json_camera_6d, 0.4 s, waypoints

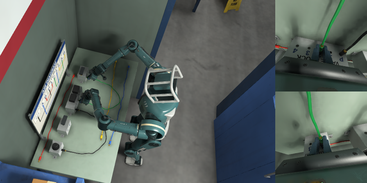R -407 -120 2134, -60 30 74, -19 85 -49, 13. L -449 74 2022, -61 30 74, -18 85 -50, 13. Base. Camera 1910, 15 -47 -87
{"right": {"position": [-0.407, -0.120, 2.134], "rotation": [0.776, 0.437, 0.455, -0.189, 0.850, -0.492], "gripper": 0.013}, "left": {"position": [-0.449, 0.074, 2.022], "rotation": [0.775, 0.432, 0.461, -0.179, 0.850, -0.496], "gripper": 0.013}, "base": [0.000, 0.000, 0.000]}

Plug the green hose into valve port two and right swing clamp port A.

{"right": {"position": [-0.436, -0.126, 2.133], "rotation": [0.762, 0.443, 0.472, -0.187, 0.849, -0.494], "gripper": 0.000}, "left": {"position": [-0.476, 0.067, 2.021], "rotation": [0.761, 0.442, 0.475, -0.188, 0.850, -0.491], "gripper": 0.000}, "base": [0.000, 0.000, 0.000]}
